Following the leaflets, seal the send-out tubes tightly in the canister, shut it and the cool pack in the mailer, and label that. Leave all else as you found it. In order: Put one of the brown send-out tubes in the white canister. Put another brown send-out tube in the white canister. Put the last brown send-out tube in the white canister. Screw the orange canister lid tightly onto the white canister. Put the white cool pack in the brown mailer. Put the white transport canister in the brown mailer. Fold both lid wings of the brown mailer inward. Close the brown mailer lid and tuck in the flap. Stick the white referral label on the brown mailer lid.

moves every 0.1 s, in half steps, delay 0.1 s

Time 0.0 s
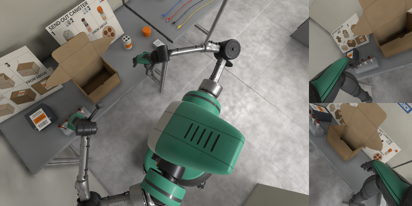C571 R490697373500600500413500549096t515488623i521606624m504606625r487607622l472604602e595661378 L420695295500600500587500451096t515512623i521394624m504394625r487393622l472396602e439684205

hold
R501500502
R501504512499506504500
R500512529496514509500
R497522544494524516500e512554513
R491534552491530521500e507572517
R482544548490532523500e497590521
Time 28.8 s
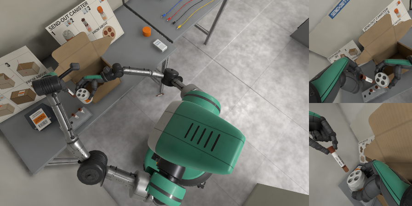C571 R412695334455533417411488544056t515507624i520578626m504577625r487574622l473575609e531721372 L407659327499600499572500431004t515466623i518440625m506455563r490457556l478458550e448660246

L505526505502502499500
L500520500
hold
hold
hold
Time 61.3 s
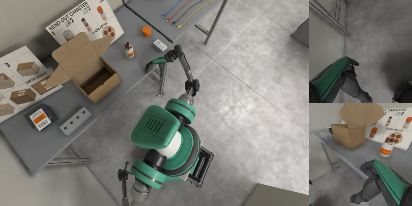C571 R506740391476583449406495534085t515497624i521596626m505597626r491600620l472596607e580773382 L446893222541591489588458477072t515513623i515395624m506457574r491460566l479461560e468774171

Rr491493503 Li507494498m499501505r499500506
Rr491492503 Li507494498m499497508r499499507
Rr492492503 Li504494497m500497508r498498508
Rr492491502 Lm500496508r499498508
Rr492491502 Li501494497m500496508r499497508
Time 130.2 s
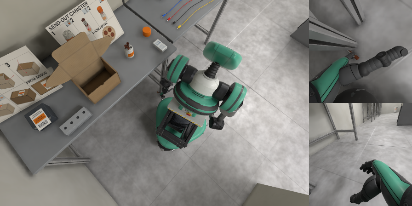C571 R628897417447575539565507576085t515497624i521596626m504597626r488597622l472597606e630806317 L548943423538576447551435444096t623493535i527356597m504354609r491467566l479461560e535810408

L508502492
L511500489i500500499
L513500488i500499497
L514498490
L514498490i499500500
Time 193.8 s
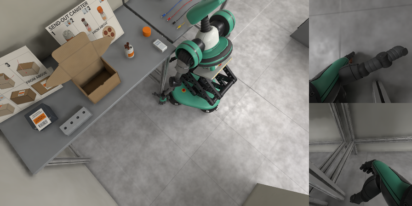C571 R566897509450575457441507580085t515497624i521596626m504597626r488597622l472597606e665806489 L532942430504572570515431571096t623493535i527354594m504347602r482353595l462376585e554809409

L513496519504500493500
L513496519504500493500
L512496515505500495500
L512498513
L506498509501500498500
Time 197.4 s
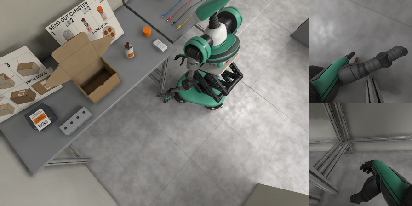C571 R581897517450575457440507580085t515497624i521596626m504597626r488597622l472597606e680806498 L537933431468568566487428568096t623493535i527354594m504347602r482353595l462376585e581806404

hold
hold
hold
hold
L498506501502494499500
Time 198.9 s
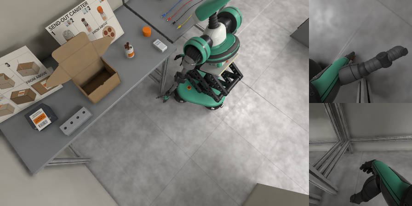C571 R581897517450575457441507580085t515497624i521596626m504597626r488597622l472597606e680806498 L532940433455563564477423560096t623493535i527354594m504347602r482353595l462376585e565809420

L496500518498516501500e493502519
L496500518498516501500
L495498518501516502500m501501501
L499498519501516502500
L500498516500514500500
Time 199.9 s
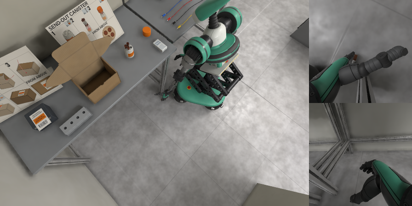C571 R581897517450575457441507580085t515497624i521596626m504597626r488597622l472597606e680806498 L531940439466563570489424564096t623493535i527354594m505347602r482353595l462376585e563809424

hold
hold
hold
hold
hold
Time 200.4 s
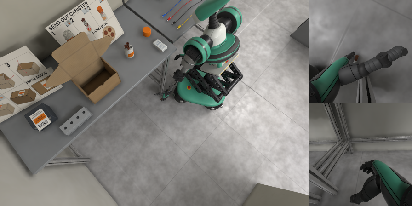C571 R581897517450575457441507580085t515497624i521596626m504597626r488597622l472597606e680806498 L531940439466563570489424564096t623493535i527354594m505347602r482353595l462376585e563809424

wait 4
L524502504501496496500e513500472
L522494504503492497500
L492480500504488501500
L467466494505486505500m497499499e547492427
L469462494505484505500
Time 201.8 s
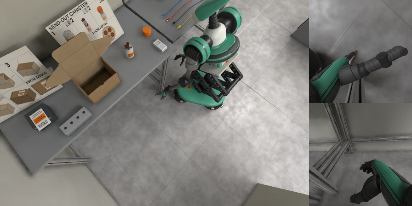C571 R581897517450575457441507580085t515497624i521596626m504597626r488597622l472597606e680806498 L526933444447555564473417549096t623493535i527354594m505346602r482353595l462376585e577809413

L483494536513476501500
L491504527510482499500
L495516518506488498500
L505524519503494497500
L500522506502496499500
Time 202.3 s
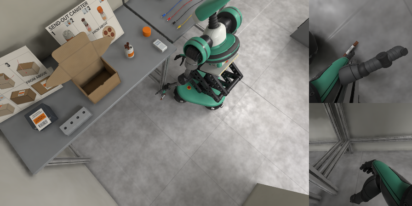C571 R581897517450575457441507580085t515497624i521596626m504597626r488597622l472597606e680806498 L523934450438551560467414539096t623493535i527354594m505346602r482353595l462376585e575810418

L498518494500496500500
L490510486498498501500
L496506493
L502504491498502499500
L510504491497502497500
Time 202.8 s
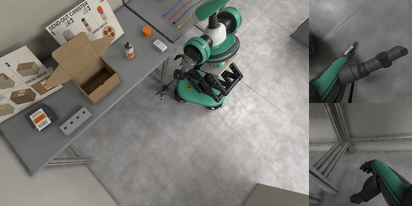C571 R581897517450575457441507580085t515497624i521596626m504597626r488597622l472597606e680806498 L523937449437551558466414539096t623493535i527354594m505346602r482353595l462376585e564809427

L516504491
L514502490497502497500
L516502490497502497500
L513502488497502497500
L515502488497502497500
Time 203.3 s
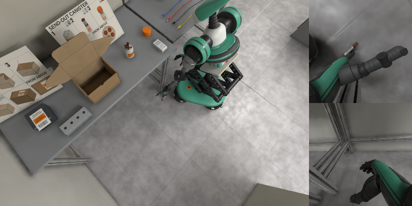C571 R581897517450575457441507580085t515497624i521596626m504597626r488597622l472597606e680806498 L527938446439554558464416541096t623493535i527354594m505346602r482353595l462376585e566810424

L513502488497502497500
L513502488497502497500
L512500492
L512500492499500496500
L511502493
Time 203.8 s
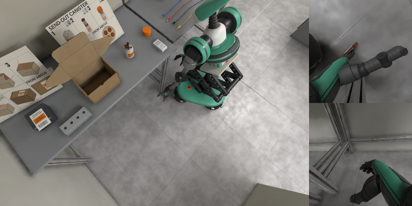C571 R581897517450575457441507580085t515497624i521596626m504597626r488597622l472597606e680806498 L530939444442557558462418543096t623493535i527354594m505346602r482353595l462376585e569810421

L507502494498500499500
L505500495
L505500497
L501500498500502500500
hold
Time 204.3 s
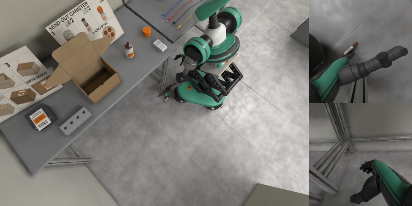C571 R581897517450575457441507580085t515497624i521596626m504597626r488597622l472597606e680806498 L531939443442558557462419544096t623493535i527354594m505346602r482353595l462376585e570810420

hold
Lm500501501
Lm500501501
Lm500509509
Lm500512511
hold
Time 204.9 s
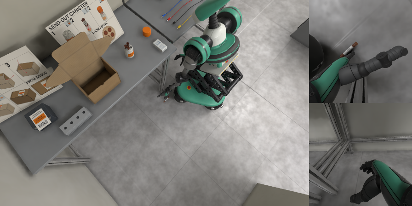C571 R581897517450575457441507580085t515497624i521596626m504597626r488597622l472597606e680806498 L531939442443558557462419545096t623493535i527354594m504351607r482353595l462376585e569810420

hold
hold
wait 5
L508494514501500498500
L503484505502498499500
L497480482502488501500
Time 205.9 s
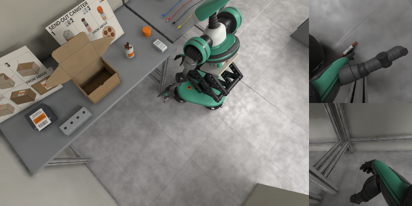C571 R581897517451575457441507580085t515497624i521596626m504597626r488597622l472597606e680806498 L532939445443558558461419544096t623493535i527354594m504358613r482353595l462376585e574810418

L495484466503478503500
L502492470507472504500
L505496472507470504500
L505498472507470504500
L504498476507470502500
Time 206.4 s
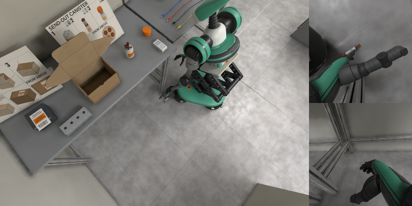C571 R581897517450575457441507580085t515497624i521596626m504597626r488597622l472597606e680806498 L532936437431555548456416532096t623493535i527354594m504358613r482353595l462376585e580809414

L503498474507470502500
L505498474507468502500
L505500472507468504500
L503500474507470504500
L501498475507472502500e491498490
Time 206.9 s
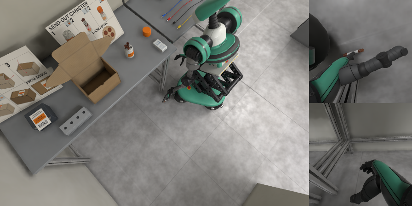C571 R581897517450575457441507580085t515497624i521596626m504597626r488597622l472597606e680806498 L532935430419550531452414514096t623493535i527354594m504358613r482353595l462376585e581809414

L501498475507470502500e493498489
L503498474507470502500
L503500474507470502500
L503498474509470502500
L501498475507470504500
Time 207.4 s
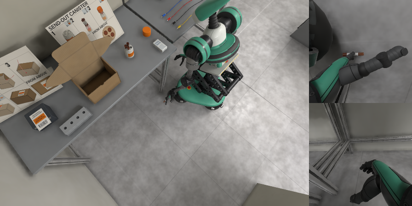C571 R581897517450575457441507580085t515497624i521596626m504597626r488597622l472597606e680806498 L532935423413547512452412496096t623493535i527354594m504358613r482353595l462376585e581809412

L501498475507470504500
L502498477507472502500
L502498483504480501500
hold
hold
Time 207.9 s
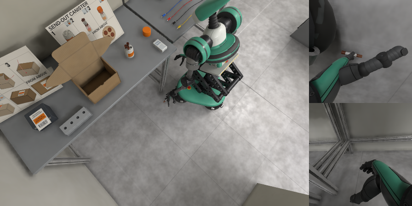C571 R581897517450575457441507580085t515497624i521596626m504597626r488597622l472597606e680806498 L533934417411545495457412481096t623493535i527354594m504358613r482353595l462376585e581809412

hold
Lm500511507
Lm499513509
Lm499514508
Lm500514507
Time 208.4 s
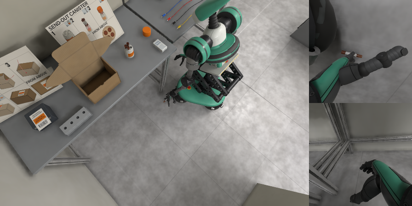C571 R581897517450575457441507580085t515497624i521596626m504597626r488597622l472597606e680806498 L533934417411545495457412481096t623493535i527354594m504371621r482353595l462376585e581809412

Lm500512505
Lm500510503
Lm500506501
Lm500505501
Lm500505500
Lm500505500
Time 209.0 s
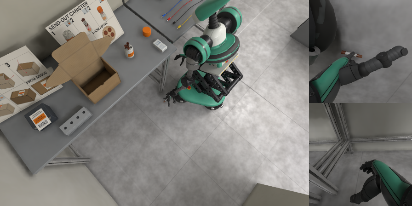C571 R581897517450575457441507580085t515497624i521596626m504597626r488597622l472597606e680806498 L533934417411545495457412481096t623493535i527354594m504388626r482353595l462376585e581809412

Lm500504500
Lm500505500
hold
L498504501499500498500m500504499
L497510503497500497500m500503499
L493514506492500494500
L494518510491498490500
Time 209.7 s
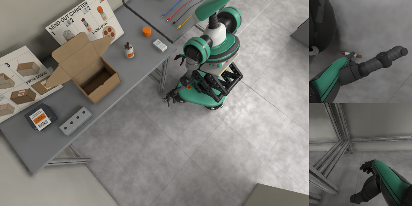C571 R581897517450575457441507580085t515497624i521596626m504597626r488597622l472597606e680806498 L532936417412547494455412484096t623493535i527354594m504397625r482353595l462376585e579809415

L497516511491498490500
L498514509494500493500
L498508507495504495500
L493504506495510497500
L498502509497514495500
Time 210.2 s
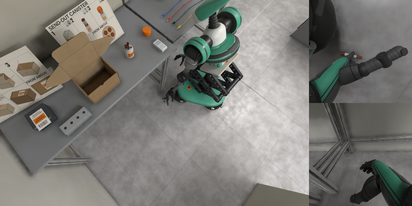C571 R581897517450575457441507580085t515497624i521596626m504597626r488597622l472597606e680806498 L531939419414551493450414490096t623493535i527354594m504397625r482353595l462376585e573810424

L496502509497516497500
L496502509497516497500
L495502512497518497500
L497500511497518497500
L495500512497518497500
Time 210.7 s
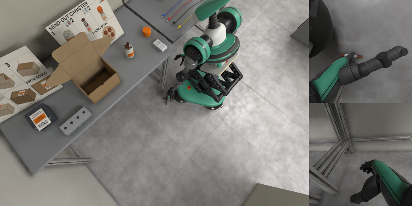C571 R581897517450575457441507580085t515497624i521596626m504597626r488597622l472597606e680806498 L530940422416554505446416500096t623493535i527354594m504397625r482353595l462376585e571810424

L497500511497518497500
L500502515497522497500
L502502516497526497500
L502502516497528497500
L502502516495528497500
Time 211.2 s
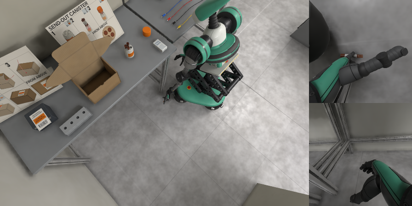C571 R581897517450575457441507580085t515497624i521596626m504597626r488597622l472597606e680806498 L531940426420557519445418513096t623493535i527354594m504397625r482353595l462376585e571810424

L502502516495528497500
L503502518495528497500
L501500518497528497500
L503502518497526497500
L506502515497526497500
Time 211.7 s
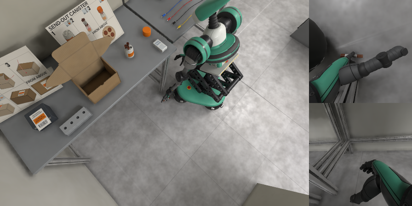C571 R581897517450575457441507580085t515497624i521596626m504597626r488597622l472597606e680806498 L532941431428560535448420529096t623493535i527354594m504397625r482353595l462376585e570810424

L507502517495526497500
L509502516495528497500e492498502
L509502518497528497500e490498503
L508500512497528497500e489498499
L509500516497528497500e492498500
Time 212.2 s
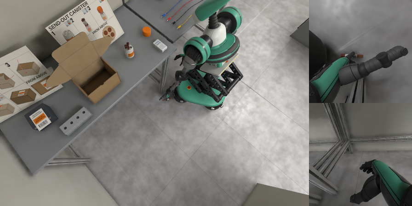C571 R581897517450575457441507580085t515497624i521596626m504597626r488597622l472597606e680806498 L534942436440563549455422544096t623493535i527354594m504397625r482353595l462376585e568810424

L507502517497528497500e490498503
L509502516497526497500e491500505
L510502514498526499500e492500502
L513500511498528499500e494498500
L514502513498528499500e492498500
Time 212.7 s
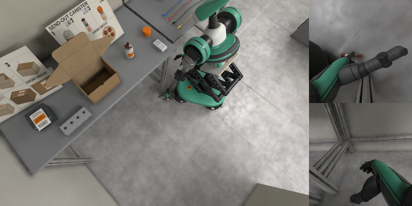C571 R581897517450575457441507580085t515497624i521596626m504597626r488597622l472597606e680806498 L537942440454565560465424555096t623493535i527354594m504397625r482353595l462376585e566810425

L512502513497528497500e491498505
L516502512497528497500e491498506
L512500513497528497500e492498508
L514500513498526499500e493498506
L514500513498526499500e491498506
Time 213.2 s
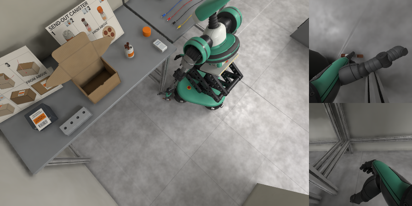C571 R581897517450575457441507580085t515497624i521596626m504597626r488597622l472597606e680806498 L541943443471568567478427564096t623493535i527354594m504397625r482353595l462376585e564809427

L517502508497526497500e492498508
L515502508497526497500e489498511
L516502506497526497500e491498511
L516500506498526499500e490498509
L514498505498524499500e492496508
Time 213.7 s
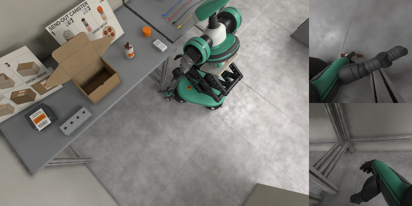C571 R581897517450575457441507580085t515497624i521596626m504597626r488597622l472597606e680806497 L545943446488570570492429569096t623493535i527354594m504397625r482353595l462376585e561809429

L516500504497524497500
L516500506497524497500
L513500503498520499500e495500505
hold
L501498504500504500500
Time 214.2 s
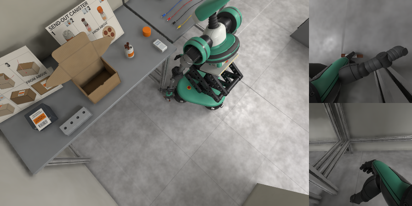C571 R581897517450575457441507580085t515497624i521596626m504597626r488597622l472597606e680806498 L549943447501571570503430571096t623493535i527354594m504397625r482353595l462376585e560808430

hold
L500500500
hold
hold
hold
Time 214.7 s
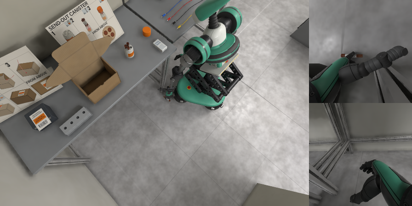C571 R581897517450575457441507580085t515497624i521596626m504597626r488597622l472597606e680806498 L549943447501571570503430571096t623493535i527354594m504397625r482353595l462376585e560808430

hold
L499498496500494500500
L493492496502488499500e478494479
L489486499504484499500e462488473
L484482500504484501500e456484475
L486484493502480501500e466486480
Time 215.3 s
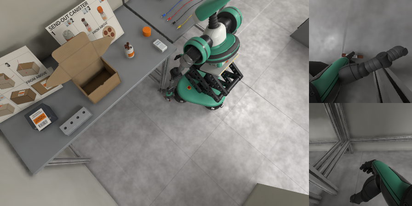C571 R581897517450575457441507580085t515497624i521596626m504597626r488597622l472597606e680806498 L547941446494570571496429570096t623493535i527354594m504397625r482353595l462376585e554807426

L485488483503476503500e477490483
L482492480503470503500e488494485
L482494478503466503500e496498485
L479496475501462504500
L483496474502462506500
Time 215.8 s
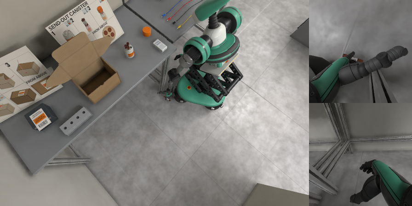C571 R581897517450575457441507580085t515497624i521596626m504597626r488597622l472597606e680806497 L542940442476568569481427566096t623493535i527354594m504397625r482353595l462376585e551805423

L484498471501462504500
L485498469501462502500
L487498466501462502500
L489498468501464502500
L491498475501470502500
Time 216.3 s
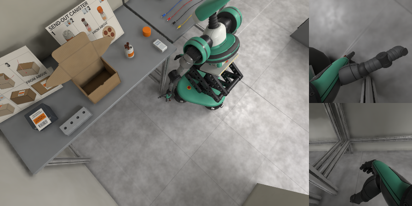C571 R581897517450575457441507580085t515497624i521596626m504597626r488597622l472597606e680806498 L537939433451567556461426555096t623493535i527354594m504397625r482353595l462376585e553805419

L492500479500476500500
L496500485500482500500
L495500491500488500500
L497498497
hold
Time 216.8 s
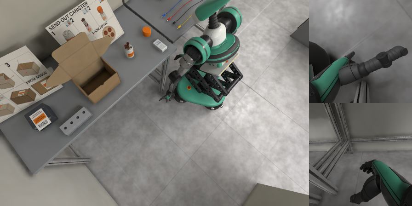C571 R581897517450575457441507580085t515497624i521596626m504597626r488597622l472597606e680806498 L535939429444567549454426549096t623493535i527354594m504397625r482353595l462376585e553805418

hold
L500500500
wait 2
B497497500
B488490500
B479484499
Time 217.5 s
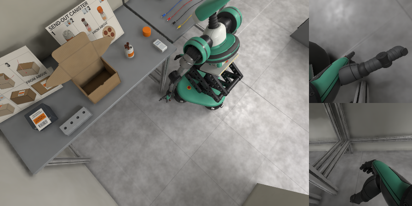C571 R582897517451575457441507580085t515497624i521596626m504597626r488597622l472597606e682806497 L536939429444567549454426549096t623493535i527354594m504397625r482353595l462376585e555805418

Lr499497496 B477482499
Lr499496495 B485488499
Lr499499498
Lr500501501
hold
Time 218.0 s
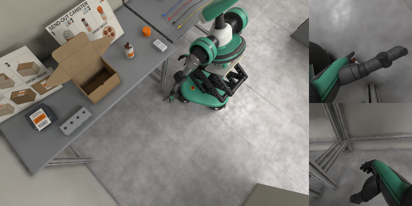C571 R591897517450575457441507580085t515497624i521596626m504597626r488597622l472597606e690806497 L545939429444567549454426549096t623493535i527354594m504397625r482352594l462376585e563805417

Lr500498498
hold
Lr500499498
Lr500502502
Lr501503503
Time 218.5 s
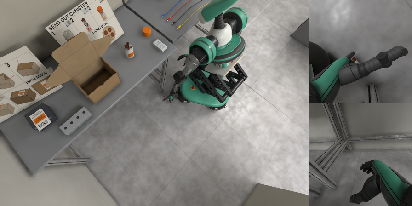C571 R591897517450575457441507580085t515497624i521596626m504597626r488597622l472597606e690806497 L545939428444567549454426549096t623493535i527354594m504397625r482353594l462376585e563805417

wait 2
Lt500498500
Lt500482509m500495500
Lt488448523i500502502m500483497
Lt464425532m500469492l499500500
Lt438425530m501462483l499501500
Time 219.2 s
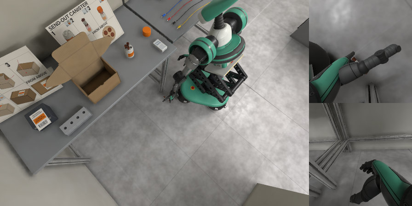C571 R591897517450575457441507580085t515497624i521596626m504597626r488597622l472597606e690806497 L545939429444567549454426549085t622473545i527355595m504390625r483355597l462376585e563805417

Li500500499m501473485l498501501
Li500500499
Lm501479485
Lt492496500i500499499m501476481
L506500498i500499499m501473478
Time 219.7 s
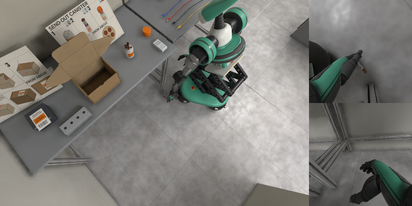C571 R591897517450575457441507580085t515497624i521596626m504597626r488597622l472597606e690806497 L545938429444567549454426549018t561398574i526360602m504371621r483355597l460377585e562804417

L506494498t496499501m502471475
L507488496t498500500i501498498m502470472
L509488495t499500500m501478474
L500490500i500498498m500494491
L502494499i500499498m499504505
